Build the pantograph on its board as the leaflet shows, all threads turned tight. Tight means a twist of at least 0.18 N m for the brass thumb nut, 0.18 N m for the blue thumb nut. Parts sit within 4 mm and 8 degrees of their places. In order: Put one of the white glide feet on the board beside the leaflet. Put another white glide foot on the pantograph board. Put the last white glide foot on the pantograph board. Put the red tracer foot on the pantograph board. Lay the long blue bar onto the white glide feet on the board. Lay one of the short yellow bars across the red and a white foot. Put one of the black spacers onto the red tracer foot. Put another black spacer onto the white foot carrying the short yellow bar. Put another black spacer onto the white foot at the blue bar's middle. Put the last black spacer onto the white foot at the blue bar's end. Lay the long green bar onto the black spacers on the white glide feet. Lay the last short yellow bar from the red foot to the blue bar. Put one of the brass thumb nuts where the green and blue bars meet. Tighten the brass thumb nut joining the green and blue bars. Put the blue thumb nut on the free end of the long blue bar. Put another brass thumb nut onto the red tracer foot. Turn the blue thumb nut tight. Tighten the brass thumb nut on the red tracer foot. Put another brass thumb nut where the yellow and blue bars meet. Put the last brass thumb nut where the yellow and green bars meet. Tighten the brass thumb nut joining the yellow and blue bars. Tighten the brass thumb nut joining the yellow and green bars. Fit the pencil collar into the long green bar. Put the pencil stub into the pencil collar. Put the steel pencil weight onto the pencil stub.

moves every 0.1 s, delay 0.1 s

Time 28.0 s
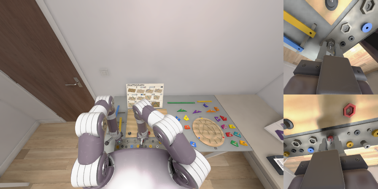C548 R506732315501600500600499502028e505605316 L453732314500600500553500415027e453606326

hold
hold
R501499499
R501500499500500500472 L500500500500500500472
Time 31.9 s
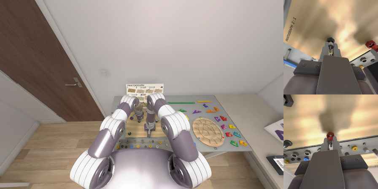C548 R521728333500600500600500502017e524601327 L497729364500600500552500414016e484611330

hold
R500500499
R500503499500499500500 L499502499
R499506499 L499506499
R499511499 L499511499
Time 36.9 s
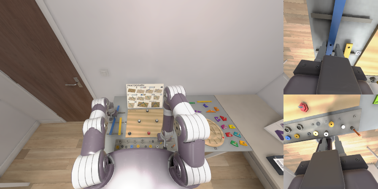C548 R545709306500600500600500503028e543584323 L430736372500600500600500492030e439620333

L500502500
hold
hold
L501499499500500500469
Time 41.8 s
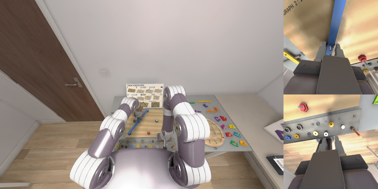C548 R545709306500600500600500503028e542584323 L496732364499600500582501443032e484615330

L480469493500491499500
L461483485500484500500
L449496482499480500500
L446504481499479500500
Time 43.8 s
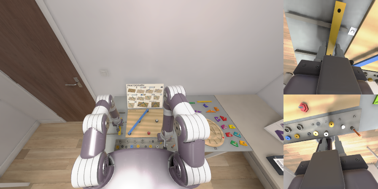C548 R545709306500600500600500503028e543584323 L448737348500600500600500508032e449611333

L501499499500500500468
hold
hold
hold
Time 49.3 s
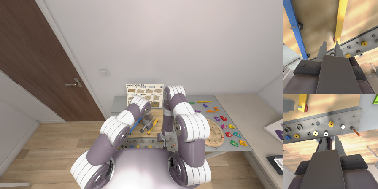C548 R545709306500600500600500503028e542584323 L513722336501600501573500432028e501598318

L452508471499510500500
R497501499 L452509471499510500500
R485507498500498500500 L452509471500509501500
R470514497500495500500 L452508471500509501500
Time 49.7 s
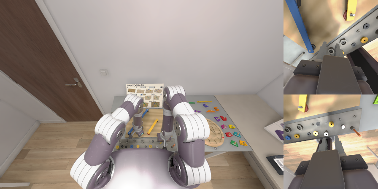C548 R544709306500600500600500503028e542584323 L493725324501600500563500422028e492598321

R459522496500494500500e471511497 L452507471500510501500e474511520
R453528495500493500500e442528488 L451507470500510500500
R451533495501492499500e437533488 L452507471500509501500
R453534495500492500500 L454507472500509501500
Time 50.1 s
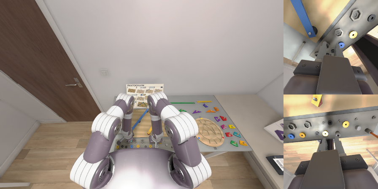C548 R527720305501600500599499512028e523593320 L474729312501600500551500414028e480603327

R463529495500494501500 L462506476500508501500
R474521496500496501500 L473504482501505501500
R487511498 L486503490501503501500
R496503499500499501500 L496501496500501501500
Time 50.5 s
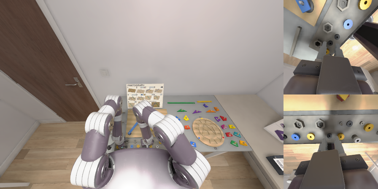C548 R514730304501600500598499520028e506604314 L461730304501600500543500410028e464608330

R501500500
L501499500
R501502499 L500501500
R500513499 L500513500
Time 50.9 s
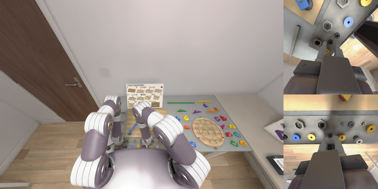C548 R513731304500600500598500520028e505605314 L460731304500600500542500409028e462609330

R500523499 L500523499
R501519499 L500519499
R501508499 L500508500
hold
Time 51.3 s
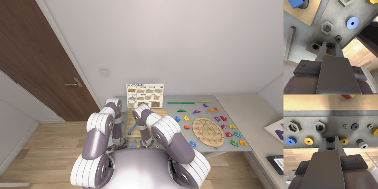C548 R514738304500600500598500520028e505612314 L460738303500600500542500409028e462616330

hold
R500499499500500500472 L501499499500500500471
hold
hold
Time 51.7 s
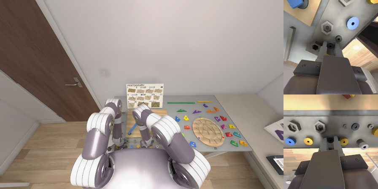C548 R514738304500600500598500520018e505612314 L460738304500600500542500409018e462616330

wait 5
R502500499
hold
hold
hold
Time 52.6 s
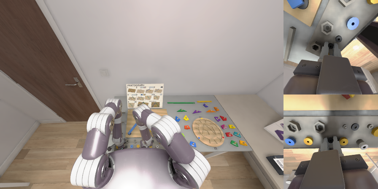C548 R514738304500600500598500520018e505612314 L460738304500600500542500409018e462616330

R500494499 L500494499
R502487502 L502487501
R508477514 L512480510
R515470527 L524476520
R521468537 L536479527
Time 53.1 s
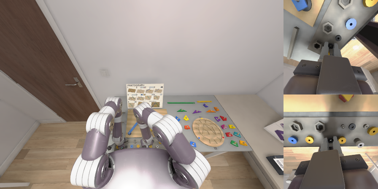C548 R515733306500600500598500520018e508607316 L462734305500600500542500409018e465611330

R523472542 L543484528
R524481545 L547488526
R524489547 L547489523
R524495549 L548490521
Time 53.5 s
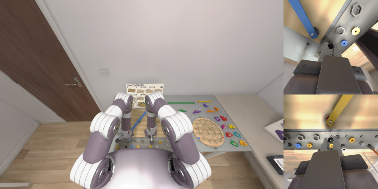C548 R523722322500600499598500520018e522595324 L477727316499600500542500409018e481600326

R524498550501500500500 L549491520
R525499550 L550492519
R525500549 L550493518
R526499549 L551494518
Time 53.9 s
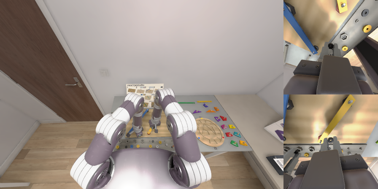C548 R533721343500600500598500520018e536595330 L497723325499600500542500409018e495596321

R524499547 L549496517
R519501538 L540499512
R513503527 L528502507
R506502514 L514502503
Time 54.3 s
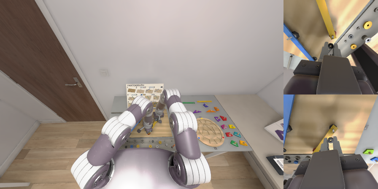C548 R542722362499600499598501520018e544600334 L517722332499600500542500409018e504597316

hold
hold
hold
hold
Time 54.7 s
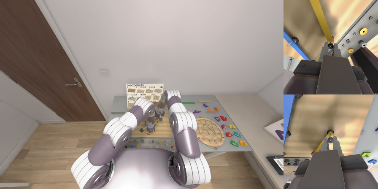C548 R544723366500600500598500520018e546602334 L521722333500600500542500409018e506599315

hold
R499499499 L499500500
R498499499 L498500500
hold
hold
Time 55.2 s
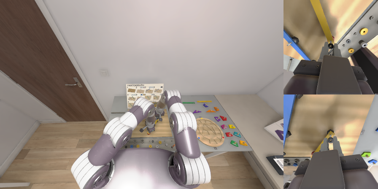C548 R544723366500600500598500520018e546602335 L520723333500600500542500409018e506599315

hold
R499504499 L499504499
R499509499 L499509499
R499509499 L499509500
R500506500 L499506500
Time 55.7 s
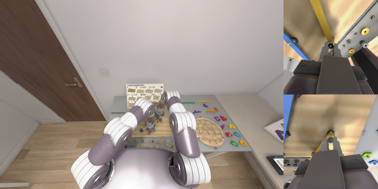C548 R544725366500600500598500520018e546604335 L520725333500600500542500409018e506601316

L499503499
R499500499
hold
hold
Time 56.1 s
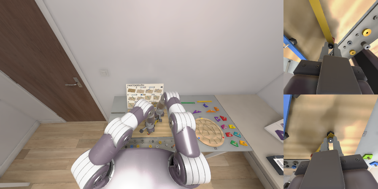C548 R544726366500600500598500520018e546606335 L520727333500600500542500409018e506603316

R499506499 L500506499
R500512500 L500512499
R500511499 L499511499
R499504500500500500512 L499505500501500500512
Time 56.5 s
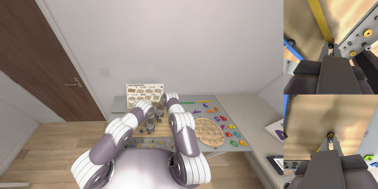C548 R544729366500600500598500520018e546609335 L520729333499600500542500409018e506606316

hold
hold
R500499499
R500499499
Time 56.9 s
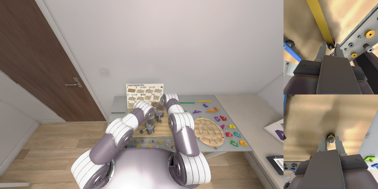C548 R544731366500600500598500520030e546610335 L520731333499600500542501409030e506607316

hold
hold
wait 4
R499484498 L499485499
R498472495501499500500 L497472497500498499500
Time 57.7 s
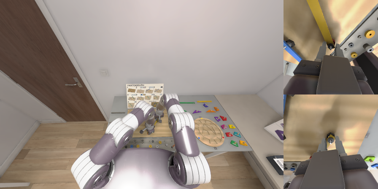C548 R544730366500600500598500520030e546610335 L520730333499600500542501409030e506607316

R494474481501493500500 L482474488500489499500
R490485465500487499500 L465486478500480500500
R487494455499483499500 L455496473499475500500
R485500452499482500500 L452503472499473500500
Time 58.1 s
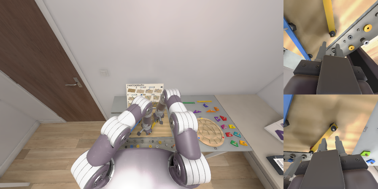C548 R541721357500600501595500532030e544599333 L511722328500600501558501419030e503596316

R486502451500482500500 L451507472500473500500
R486501451500483500500 L452507472500474500500
R486500451500483500500 L453507471500474500500
R486501451499483500500 L453508471500474500500
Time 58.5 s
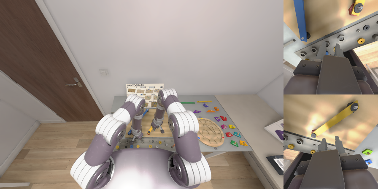C548 R536722337500600501583500555030e538595330 L492724316500600500585500447030e495597319

R487507452499483500500 L453511472500474500500e469520516
R488515456500483500500 L455512473500474500500e465523517
R491519468500486500500 L463511478500479501500
R495519480500490500500 L473508484500485501500
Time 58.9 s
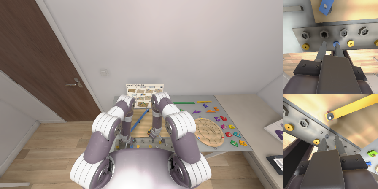C548 R531726318500600501567500574030e529598326 L473729305501600500598499481030e482604326

R498512491500494500500 L487504491500492501500
L496501496
hold
hold
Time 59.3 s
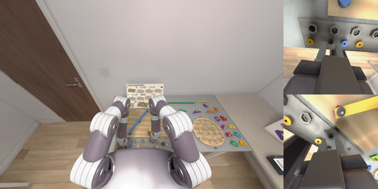C548 R530731315500600500562500579030e526604325 L468731302500600500600500492030e475609328

hold
hold
R500499500
hold
R500500500
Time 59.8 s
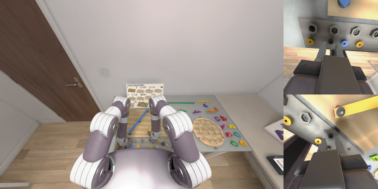C548 R530731315500600500562500579030e526604325 L468731302500600500600500491030e475609328

hold
hold
hold
R500513499 L500513500
R500524499 L500525500
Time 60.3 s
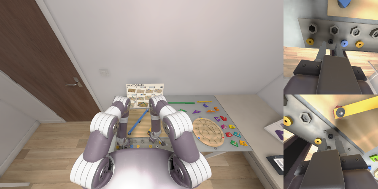C548 R530731315500600500562500579030e526604325 L468731302500600500600500491030e475609328

R501521500 L500521500
R500508500 L500508500
R500501499
hold
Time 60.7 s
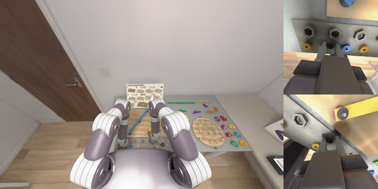C548 R530738315500600500562500579030e526612325 L468738302500600500600500491030e475616327

hold
R500499500500500500470 L500500499500500500470
hold
hold
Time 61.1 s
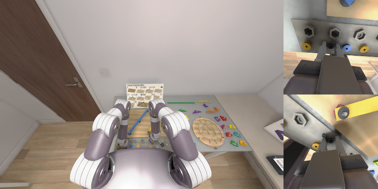C548 R530738315500600500562500579025e526612326 L468738303500600500600500491018e475616328

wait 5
L501499499
hold
hold
hold
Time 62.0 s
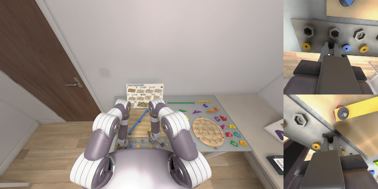C548 R530738315500600500562500579018e526612326 L468738302500600500600500491018e475616327

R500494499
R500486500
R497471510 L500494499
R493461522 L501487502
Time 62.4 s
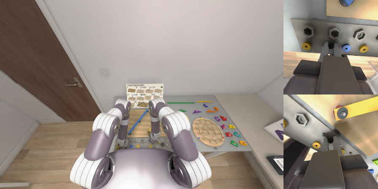C548 R530736315500600500562500579018e526609326 L468738302500600500600500491018e475616327

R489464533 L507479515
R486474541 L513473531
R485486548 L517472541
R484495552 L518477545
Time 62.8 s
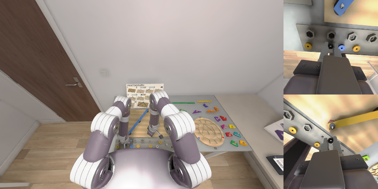C548 R526722328500600500562500579018e527595326 L471730309500600501600500491019e477606328

R483500553 L519485548
R483501553 L520491550
R482501553 L520493550
R483501553501501501500 L519493548
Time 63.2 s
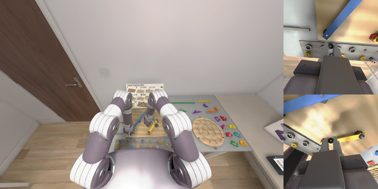C548 R519722350501600500562500579018e526598329 L479724328500600500600500491018e479596327

R483499552 L516494540
R483498550 L512496529
R486497542 L507498515
R490498530
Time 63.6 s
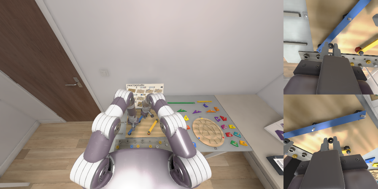C548 R512722371500600499563500578018e525608332 L485722345500600500600500491018e480597328

R495498515
R498499504
L500499499
hold
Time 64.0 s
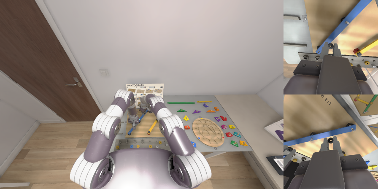C548 R509722380500600500563500578018e525615333 L486722347500600500600500491018e480597328

hold
hold
R500499499 B504498500
B514491500
B528482500
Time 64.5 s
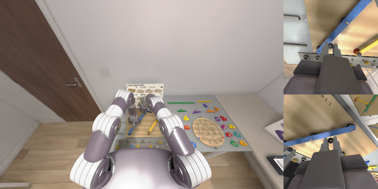C548 R509722380500600500563500578018e526615333 L486722347500600500600500491018e481597329

B537476500
B538476500
B530481500
B517490500
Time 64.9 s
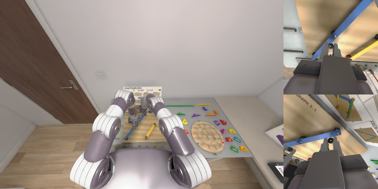C548 R509722380500600500563500578018e525615332 L486722347500600500600500491018e480597328

hold
hold
hold
hold
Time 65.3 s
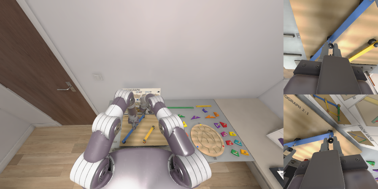C548 R509721379500600501563499578018e525614332 L486721346500600500600500491018e480596328

hold
hold
hold
hold
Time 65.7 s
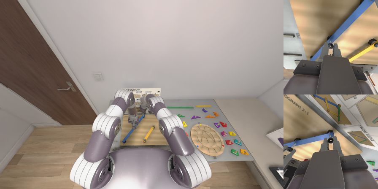C548 R509722380500600500563500578018e525615332 L486722346500600500600500491018e480597328

hold
hold
R500504499 L500504499
R499509498 L499508498
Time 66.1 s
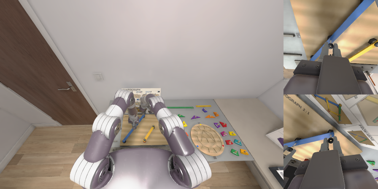C548 R509722380500600500563500578018e525615333 L486722347500600500600500491018e480597329

R499511498 L499510498
R499509498 L500509498
R500505499 L500506498
L500502499
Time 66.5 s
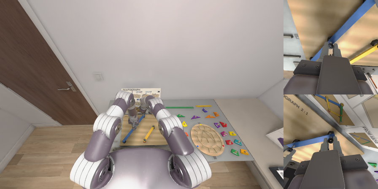C548 R509726379500600500563500578018e525619332 L486726346500600500600500491018e480600329

hold
hold
hold
hold
R500506499 L500506499
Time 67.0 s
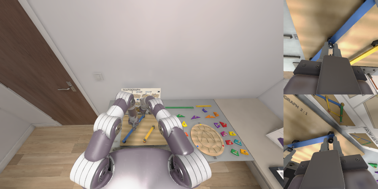C548 R509726380500600500563500578018e525620332 L486726346500600500600500491018e480601329

R500512499 L500512499
R500511499 L500511499
R500504499500500500512 L500505499500500500512
hold
